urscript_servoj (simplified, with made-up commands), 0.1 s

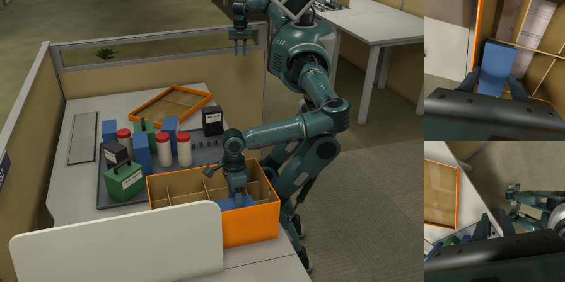R joints 127 76 -104 140 -67 98 -26, 274 -267 319, 1 0 -100, -100 0 -1, 26. L joints 101 101 -111 93 -98 81 10, 301 613 152, -2 9 -100, 28 -96 -9, 62. Torso joints 400. Base. Camera 294 1526 949, 6 -84 -53, -100 -5 -4
right: servoj([2.2250, 1.3278, -1.8118, 2.4381, -1.1766, 1.7075, -0.4507])
right: rq_move(195)
left: servoj([1.7707, 1.7549, -1.9352, 1.6164, -1.7068, 1.4105, 0.1728])
left: rq_move(111)
set_torso([0.400])
set_base([0.000, 0.000, 0.0000])

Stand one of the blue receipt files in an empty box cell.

left: servoj([1.7713, 1.7550, -1.9336, 1.6164, -1.7069, 1.4130, 0.1727])
left: rq_move(82)
